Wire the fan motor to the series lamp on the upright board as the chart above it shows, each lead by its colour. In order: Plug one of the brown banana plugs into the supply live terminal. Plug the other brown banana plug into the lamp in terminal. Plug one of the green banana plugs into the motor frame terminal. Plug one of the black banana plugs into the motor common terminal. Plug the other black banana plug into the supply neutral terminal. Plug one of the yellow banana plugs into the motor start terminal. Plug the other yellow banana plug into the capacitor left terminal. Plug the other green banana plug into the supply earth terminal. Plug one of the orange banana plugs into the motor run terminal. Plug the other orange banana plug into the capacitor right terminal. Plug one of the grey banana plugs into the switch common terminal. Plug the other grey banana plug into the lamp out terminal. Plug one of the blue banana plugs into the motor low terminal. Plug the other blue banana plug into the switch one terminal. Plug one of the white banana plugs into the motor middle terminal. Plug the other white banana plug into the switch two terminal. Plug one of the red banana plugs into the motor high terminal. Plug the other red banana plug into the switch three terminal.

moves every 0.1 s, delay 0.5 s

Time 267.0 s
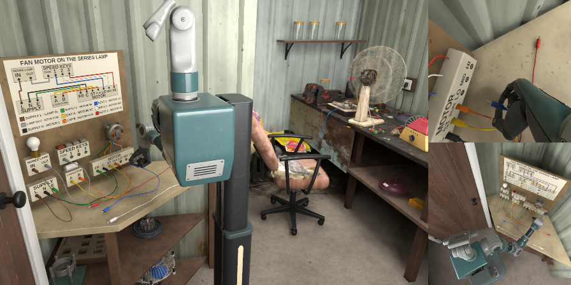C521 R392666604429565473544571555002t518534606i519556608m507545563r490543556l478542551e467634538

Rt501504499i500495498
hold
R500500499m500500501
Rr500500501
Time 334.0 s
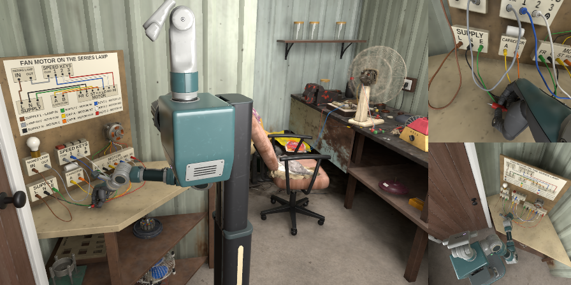C521 R372681534466590473438500578001t518534607i518556609m506544567r490540560l479540554e488638524

R512497489500488500500e512484522
R512499488500488501500e512484521
R511501488500489501500e510484519
R510502489500489500500e507485517
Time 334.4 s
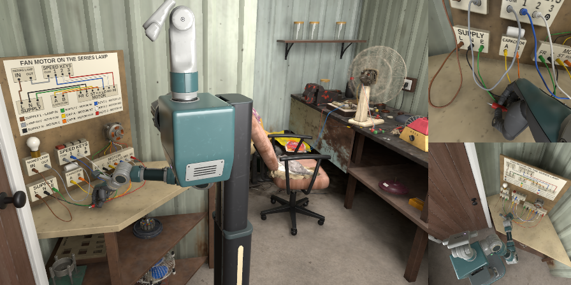C521 R372681533467590472437500577001t518534607i518555609m506544566r490541559l479540553e489638525

R508502492500491500500e504488514
R506504494500494500500
R504503496500497500500t500502499i501497499
Rt499500500i500499500
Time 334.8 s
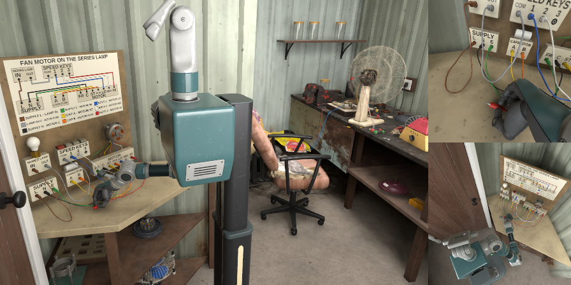C521 R377679529471590467425500567001t518534607i518556609m506544566r490541559l479540553e493632532

Rt500499500i500501500
Rt500498500i499502500
Rt500497500i499503500
Rt500497500i499504500
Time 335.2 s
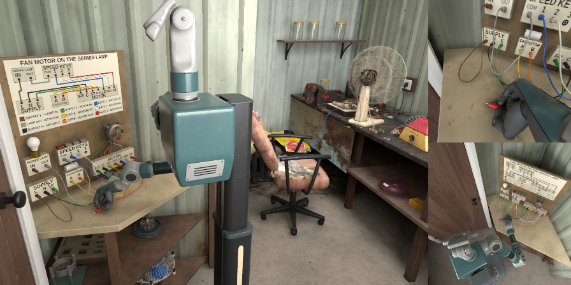C521 R381681526475590464417500556001t518534607i518556609m506544566r490541559l479540553e496627538

Rt500493501i499509499m500500503r500500502l500500502
Rt499496500m500500506r500500503l500498503
Rt500499500i500505499m500500506r500500504
Rt500502499i500501499m500500505l501499503
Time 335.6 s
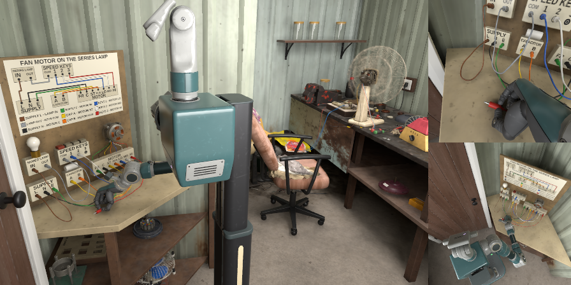C521 R381681525475590464417500556003t518533607i518557609m506544566r490541559l479540553e496627538

R500499500m500500503l500500502
R501496501r499500502l500500502
R503493503m500500501
R504491504l500500502
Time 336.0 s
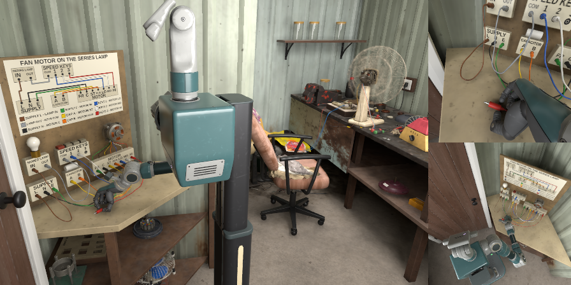C521 R381681525476590464417500556013t518526607i517565609m506544568r491541561l479540555e496627538

R503492503r500499501
R502493502
R501495502
hold
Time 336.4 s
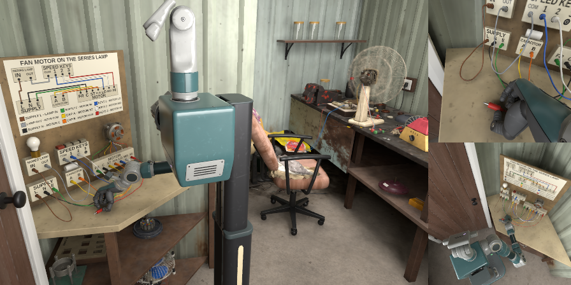C521 R381680526475590464417500556012t518528606i517566608m506543573r490541564l479539558e496627538

hold
hold
R499503495500499500500
R497506491500498500500
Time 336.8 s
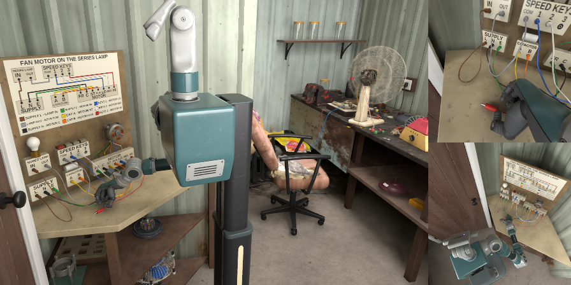C521 R383677528475590464417500556011t518528606i517566608m506543574r490540566l478539560e498624540

R496509490500497499500
R496511491
R498510494500499500500
R500507497
R501504499
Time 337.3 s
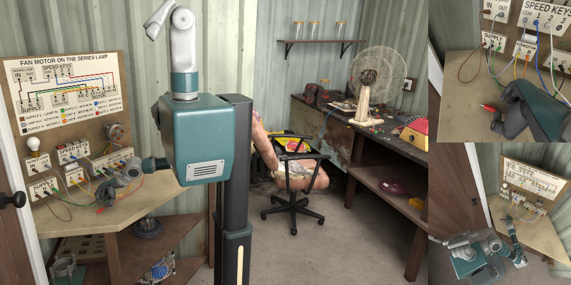C521 R383677527476590463417500555011t518528606i517566608m506543574r490540566l478539560e497624541

hold
hold
Rt499502500i500498500
Rt499505500i500495500
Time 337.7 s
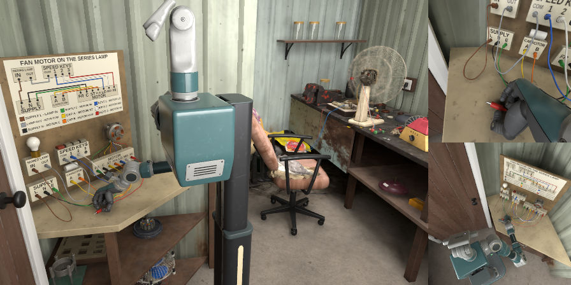C521 R381681524477590463415501553011t518528606i517566608m506543574r490540566l478539560e495626540

hold
Ri501495500
Ri501495500
hold
Rt500502500i500495500
Rt500499500i500499500
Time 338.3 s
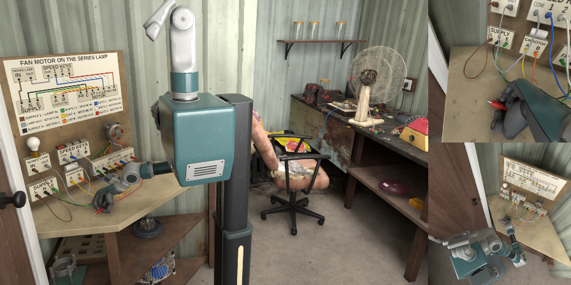C521 R381682524477590463415500553009t518530606i518564607m506543574r490540566l478539560e495626539

Rt500503498i500496498m500500498r500500498l501501498
R500501499t500507496i501494496m500500497r500500497
Rt501508496i502493496m500500497l501501497
Rt501507497i501493497m500500497r500500497
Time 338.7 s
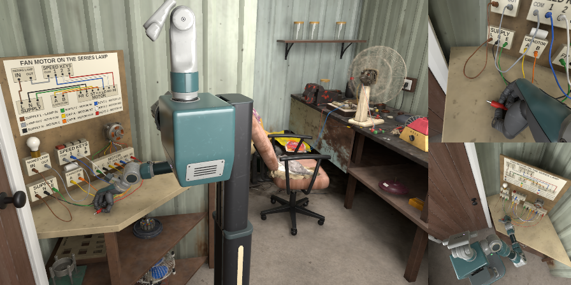C521 R381682524477590463415501553003t518533606i519558608m506543574r490540566l478539560e495626539

Rt500504499i500496499m500500497r500500497l501500498
Rt500503499i500497499m500500497l500500498
Rm500500497r500500497l500500498
R500498499t501505498i501495498m500500497l500500498
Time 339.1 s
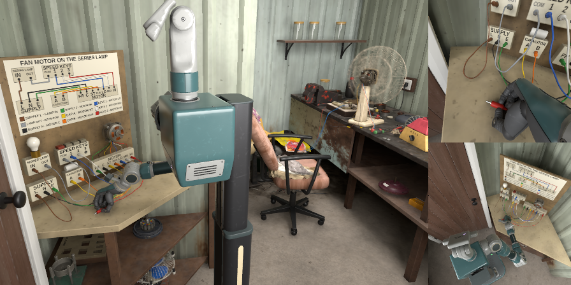C521 R381682524477590463415501553001t518534605i519557607m507543572r490540564l479539558e495626539

R500486499499501500500t501504498m500500497r500501497l500501498
R500472499498504500500t501503499i501496498m500500497l500501498
R500461499493510498500t500503499m500501498l500501498e502499501
R500457500488517497500r500501499e500503496
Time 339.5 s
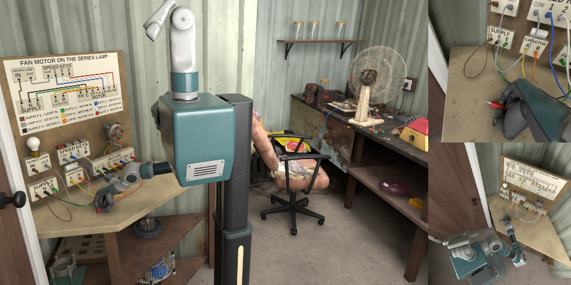C521 R381682524477590463415500553000t518535606i519557607m507544568r490540561l479540556e495626539

R500462506486521497500l500501499
R499470513485522497500t501505498i501495498r500501499
R498475518484522496500t501506497i501494497m500501499r500501499
R498476522484522496500t501505498i501495498
